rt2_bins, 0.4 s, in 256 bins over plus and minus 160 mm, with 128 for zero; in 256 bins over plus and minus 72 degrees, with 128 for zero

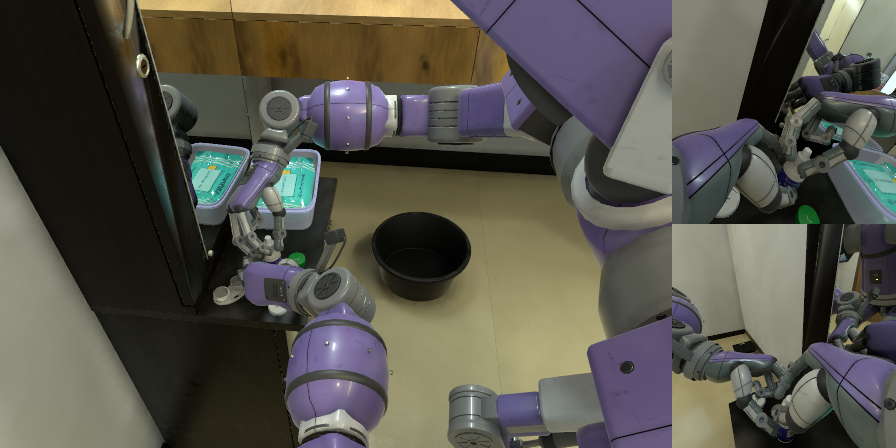R 508 -247 69, -36 46 -81, 72 69 7, 9, tips 16 34 123, 23 54 122, 7 63 125, -11 43 56. L 508 -243 34, 17 -80 -57, -98 -20 0, 24, tips 14 -28 124, 25 -68 126, 6 -66 125, -10 -43 56. Camera 314 318 661, 11 -73 -68, -99 -13 -2

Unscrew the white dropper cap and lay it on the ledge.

0 128 127 128 128 129 127 175 129 122 129 128 135 130 127 130 128 129 127 134 128 128 128 128 128 128 231 130 130 129 128 127 128 128 128 129 128 128 128
